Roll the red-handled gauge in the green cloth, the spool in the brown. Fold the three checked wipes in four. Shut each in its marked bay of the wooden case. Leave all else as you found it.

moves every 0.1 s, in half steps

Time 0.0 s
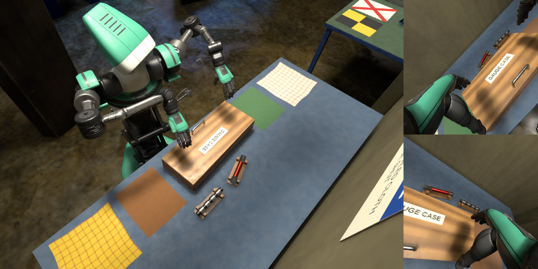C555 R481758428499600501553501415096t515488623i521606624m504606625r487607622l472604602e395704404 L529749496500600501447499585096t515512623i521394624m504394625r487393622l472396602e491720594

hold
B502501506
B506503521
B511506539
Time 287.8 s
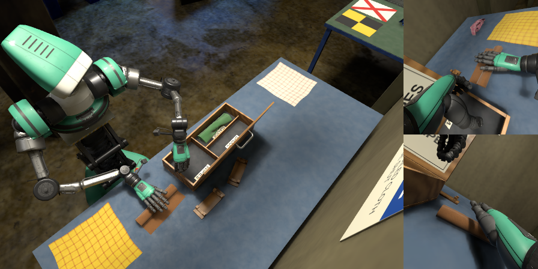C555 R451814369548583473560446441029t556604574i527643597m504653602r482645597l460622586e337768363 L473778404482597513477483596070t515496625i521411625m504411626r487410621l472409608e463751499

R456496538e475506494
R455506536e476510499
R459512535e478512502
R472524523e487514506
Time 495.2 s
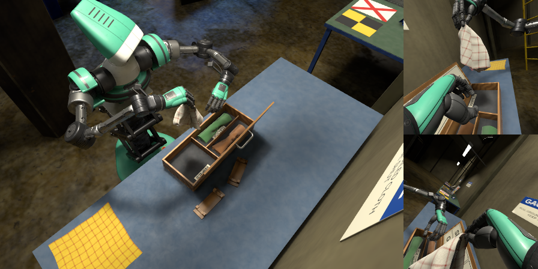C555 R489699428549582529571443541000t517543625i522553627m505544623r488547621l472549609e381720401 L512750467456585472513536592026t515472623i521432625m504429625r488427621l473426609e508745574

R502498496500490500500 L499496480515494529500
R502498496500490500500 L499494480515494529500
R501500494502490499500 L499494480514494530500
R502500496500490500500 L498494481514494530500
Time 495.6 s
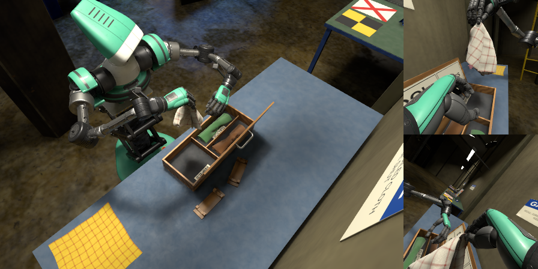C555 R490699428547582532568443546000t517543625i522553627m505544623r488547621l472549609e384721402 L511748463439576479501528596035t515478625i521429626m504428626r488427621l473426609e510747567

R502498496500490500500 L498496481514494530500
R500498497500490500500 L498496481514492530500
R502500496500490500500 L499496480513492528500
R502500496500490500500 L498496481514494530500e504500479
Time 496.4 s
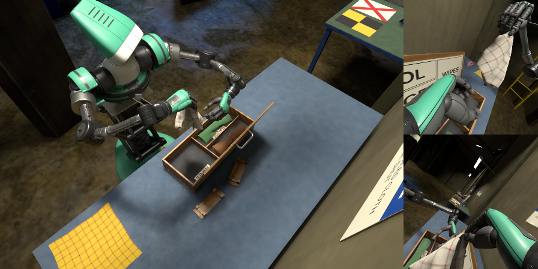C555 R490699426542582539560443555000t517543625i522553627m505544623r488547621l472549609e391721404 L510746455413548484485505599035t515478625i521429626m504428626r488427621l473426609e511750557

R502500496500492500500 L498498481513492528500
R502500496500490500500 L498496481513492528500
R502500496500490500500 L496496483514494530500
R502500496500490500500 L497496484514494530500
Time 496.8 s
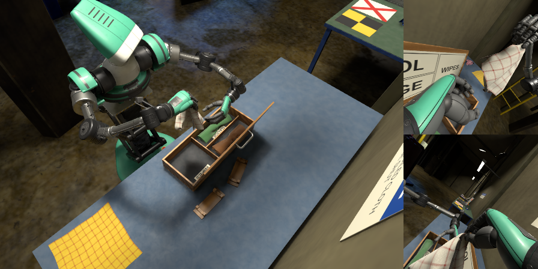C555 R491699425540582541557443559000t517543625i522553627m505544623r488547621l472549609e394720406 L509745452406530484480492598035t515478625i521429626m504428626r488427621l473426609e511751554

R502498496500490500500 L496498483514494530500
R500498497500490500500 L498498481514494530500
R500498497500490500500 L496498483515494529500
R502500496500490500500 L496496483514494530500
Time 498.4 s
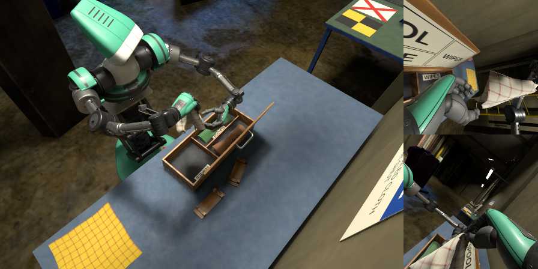C555 R491699423532582547546443568000t517543625i522553627m505544623r488547621l472549609e403715412 L507742443404485475483459590035t515478625i521429626m504428626r488427621l473426609e510754551

hold
hold
L502496496496500498500t500497500i500503500m500502500r500501500l500501500
L505494491493500498500t500495499r500505500l500505500
L510490484486502496500t501484496i500508498m500505498
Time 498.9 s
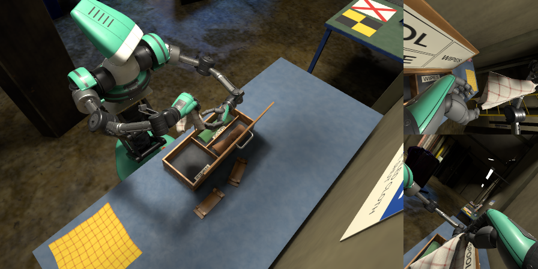C555 R491699423532582547546443568000t517543625i522553627m505544623r488547621l472549609e403715412 L508741442404486476483461591031t515476624i521431626m504430626r488429621l473427609e510755549

L515486477479502494500t500497500i500502500m500501500l500503500
L519480469472502491500t501490498i500506499m500503499
L522478467470502491500t499506502i500498501m500500501
L524476466468504490500m500501500
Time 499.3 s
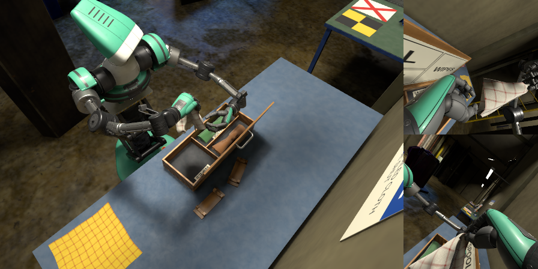C555 R491699423532582547546443568000t517543625i522553627m505544623r488547621l472549609e403715412 L512738436403487480483479596018t516467623i521436625m504433625r488432621l473430609e509756539

L522478464468504490500
L520478464468502490500
L518478465468502490500
L512478467471502490500
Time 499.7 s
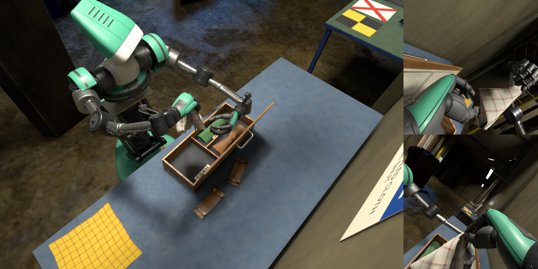C555 R491699423532582547546443568000t517543625i522553627m505544623r488547621l472549609e403715412 L517734429402491485484503599025t515473624i521433626m504432625r488432621l473430609e506752524

L505480468475502492500
L492482465486502496500
L480482465
L468486470
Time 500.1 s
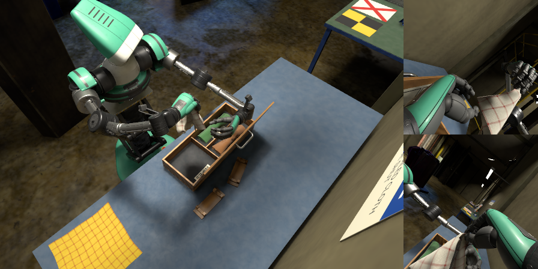C555 R491699423532582547546443568000t517543625i522553627m505544623r488547621l472549609e403715412 L516730422401493487486515598026t515473624i521433626m504432625r488432621l473430609e503746512

L461488475
L461492483
L465494492
L475498497
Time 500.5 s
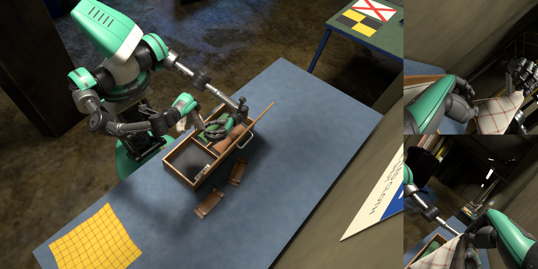C555 R491699423532582547546443568000t517543625i522553627m505544623r488547621l472549609e403715412 L508728418401493487486514598026t515473624i521433626m504432625r488432621l473430609e503750514

L483498498
L492498499
hold
hold
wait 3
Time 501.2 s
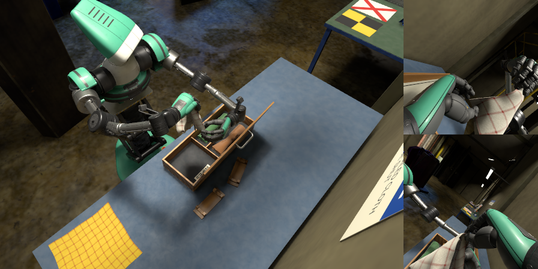C555 R491699423532582547546443568000t517543625i522553627m505544623r488547621l472549609e403715412 L506728418401493487486514598026t515473624i521433626m504432625r488432621l473430609e503752515

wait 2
Lt500495500i500505500m500504500r500504500l500504500
L499500498l500505500
L497498497t500495500i500506500m500504500r500505500l500505500
L497498497t500495500i500506500m500504500r500505500l500505500
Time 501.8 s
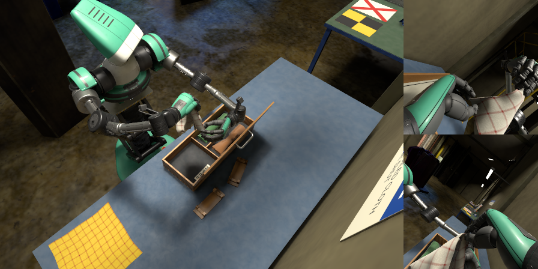C555 R491699423532582547546443568000t517543625i522553627m505544623r488547621l472549609e403715412 L506728418401493487486514598016t515468624i521438626m504437625r488437621l473435609e502752515

L497498497t500496500i500506500m500504500r500505500l500505500
Lt500496500i500506500m500504500r500505500l500505500
L499498498t500495500i500506500m500505500r500505500l500506500
Lt500495500i500506500m500505500r500505500l500506500
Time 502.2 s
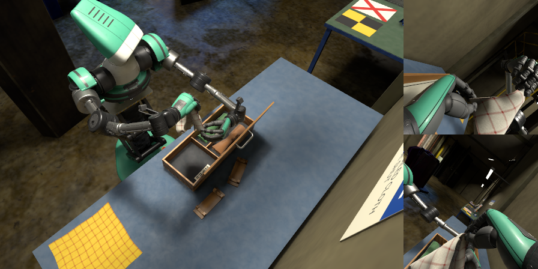C555 R491699423532582547546443568000t517543625i522553627m505544623r488547621l472549609e403715412 L506728417401493487486514598004t515463625i521445626m504442625r487443622l473442610e502752514

Lt500495500i500507499m500505500r500505500l500506500
Lt500495500i500507499m500505500r500505500l500506500
Lt500494500m500505500r500505500l500506500
Lt500492499m500505500r500505500l500505500
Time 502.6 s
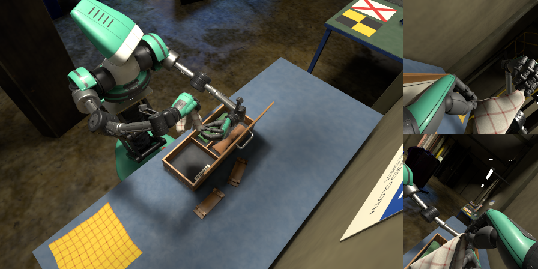C555 R491699423532582547546443568000t517543625i522553627m505544623r488547621l472549609e403715412 L506728417401493487486514598000t514462626i522449626m504448625r487449622l472449610e502752514

Lt500496499i499503499m500505500r500505500
Lt501495498i499503499
Lt502479493i498511496m501504498
Lt505465484i498518492m501507495
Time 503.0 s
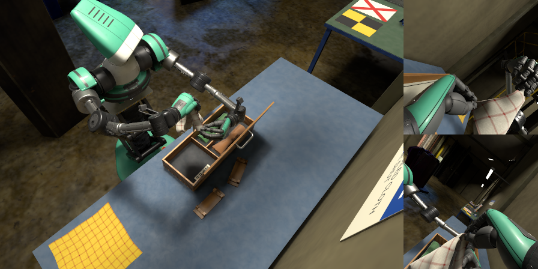C555 R491699423532582547546443568000t517543625i522553627m505544623r488547621l472549609e403715412 L506728417401493487486514598000t513460625i521450626m504451625r487453622l473451610e502752514

Lt507455475i497524487m501510493
hold
Lt508463478
Li496524488m502509495
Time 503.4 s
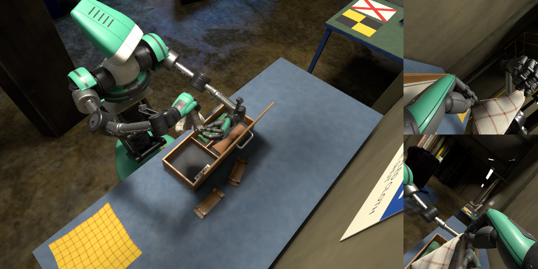C555 R491699423532582547546443568000t517543625i522553627m505544623r488547621l472549609e403715412 L506728417401493487486514598000t513452623i522450626m503451624r487453622l473451610e502752514

hold
Lt507466479
Lt507465479
hold
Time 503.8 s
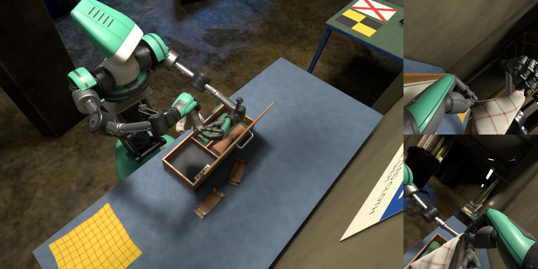C555 R491699423532582547546443568000t517543625i522553627m505544623r488547621l472549609e403715412 L506728417401493487486514598000t513452623i522450626m503451625r487453622l473451610e502752514

hold
hold
hold
hold
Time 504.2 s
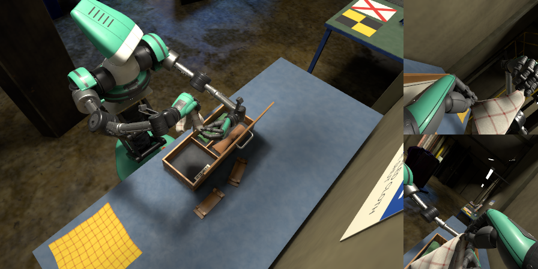C555 R491699423532582547546443568000t517543625i522553627m505544623r488547621l472549609e403715412 L506728417401493487486514598000t513451623i522450626m503451625r487453622l473451610e502752514

hold
hold
R497500500 L500496503497498497500
R497500500500502500500 L501494504498496494500
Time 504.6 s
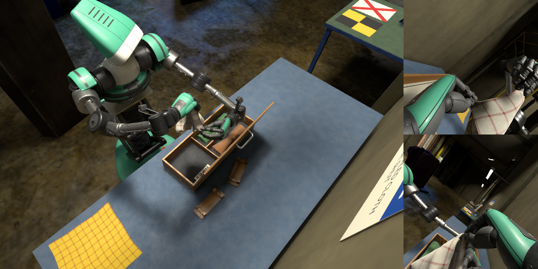C555 R491699423532582547546443568000t517543625i522553627m505544623r488547621l472549609e403715412 L506728417401494486486515598000t513451623i522450626m503451625r487453622l473451610e502752514

R496498498500504500500 L501488507499492486500
R494496499500506500500 L502482509498488478500
R493496498500508500500 L503474513497486474500
R492498496500510500500 L503474516496484473500
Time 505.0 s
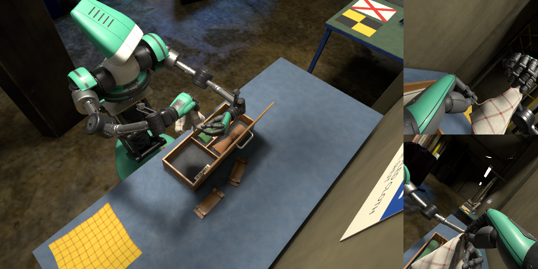C555 R490699423534582546550443565000t517543625i522553627m505544623r488547621l472549609e400716410 L506724419403509478480519596000t513451623i522450626m503450625r487453622l473451610e505751519

R492498496502510499500 L503472516496484470500
R492498496502508499500e475504485 L503472516495484468500
R492496496500508500500e477502488 L503470516495484468500
R492496496500510500500e477506488 L500472516495484468500
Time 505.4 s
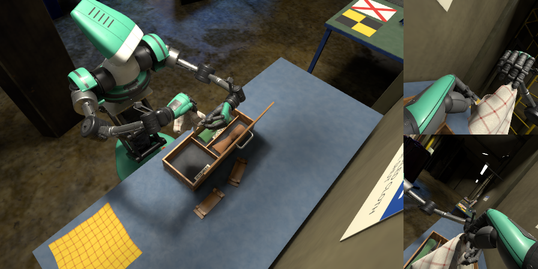C555 R489698422537582543554443562000t517543625i522553627m505544623r488547621l472549609e396717407 L507720422410529466474528593000t513451623i522449626m503450625r487453622l473451610e509749527

R492496496500510500500 L500472516496484470500
R492498496500510500500 L500472516496484470500
R492498496500508500500 L501472514496484470500
R493498495500508500500 L501472514495484468500
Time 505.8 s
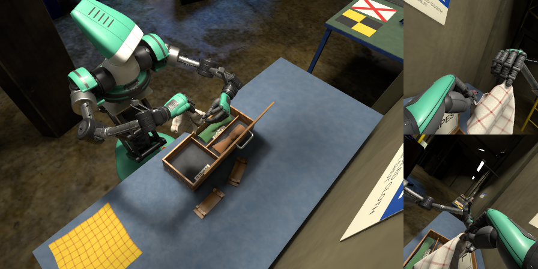C555 R488698421540582541558443558000t517543625i522553627m505544623r488547621l472549609e392719405 L508715424423546456471536589000t513451623i522449626m503450625r487453622l473451610e512745534

R493496495499510498500 L500474516495482468500
R493498495500510500500 L500472516495482468500
R492498496500510500500 L500474516498484468500
R493498498500510500500 L499474514498484468500
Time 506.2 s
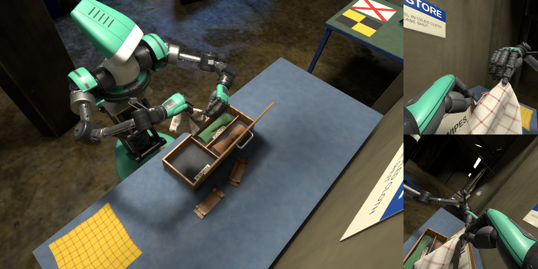C555 R486698420543582537562443554000t517543625i522554627m505544623r488547621l472549609e388720403 L508710427441560446470545584000t513450623i522449626m503450625r487453622l473451610e513740540

R492496496500510500500 L499474514496484470500
R492498496502508499500 L497474515495484468500
R492498496500508500500 L499476514495484468500
R493498498500510500500 L499474514496484470500
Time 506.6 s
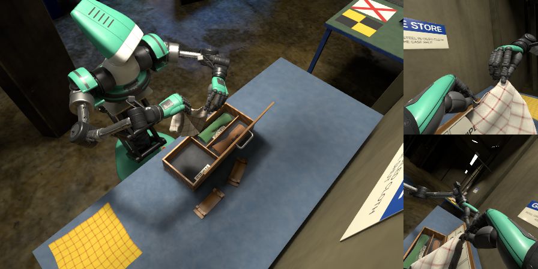C555 R485698419545582535565443550000t517543625i522554627m505544623r488547621l472549609e384721402 L509706429463569438471555579000t513450622i522450626m503450625r487453622l473451610e514736546

R493496495500510500500 L499474514496484470500
R492496496500510500500 L497476515496484470500
R492496496500510500500 L496478514495484468500
R492496496500510500500 L497476513495482468500e501476520
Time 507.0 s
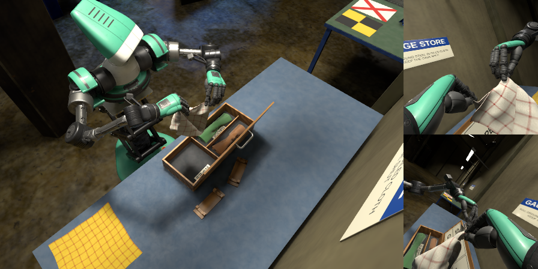C555 R484697418548582531569443545000t517543625i522554627m505544623r488547621l472549609e381721401 L509701432486573433475563574000t513449622i522450626m503449625r487453622l473451610e515732550

R493498498500508500500 L497476513498482468500
R492498496500508500500 L499476514498484468500
R495498497500508500500 L497480513497486471500
R495498497500508500500 L498482510497488477500
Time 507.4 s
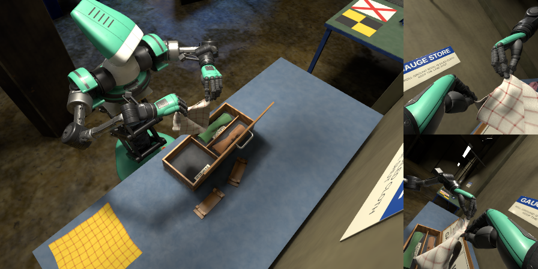C555 R483697417549582529571443541000t517543625i522554627m505544623r488547621l472549609e378721400 L510697434509572431481569570000t513449622i522450626m503449625r487453622l473451610e515728552

R496498498500506500500 L499488506497490484500
L501492504498494488500
hold
hold
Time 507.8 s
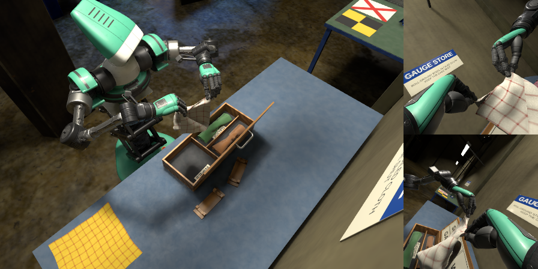C555 R482697417550582528572443540000t517543625i522554627m505544623r488547621l472549609e376721400 L510696435516571431483571569000t513449622i522450626m503449625r487453622l473451610e515727553

hold
hold
R497498500
hold
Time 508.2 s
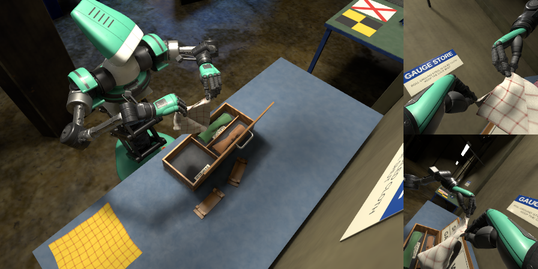C555 R482697417550582528572443540000t517543625i522554627m505544623r488547621l472549609e376721400 L510696435516571431483571569000t513449622i522450626m503449625r487453622l473451610e515727553

hold
hold
hold
Lt507468480
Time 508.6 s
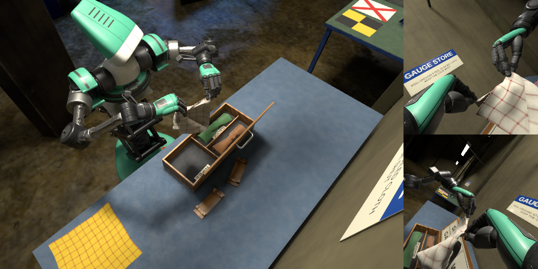C555 R482697417550582528572443540000t517543625i522554627m505544623r488547621l472549609e376721400 L510696435516571431483571569000t513449622i522450626m503449625r487453622l473451610e515727553

hold
Rt503538478i497474488m500494497
R501500502t501523488i498486493m500503499r499507501l499506501
Rt498497498i499504499m499512501r499518502l498515501
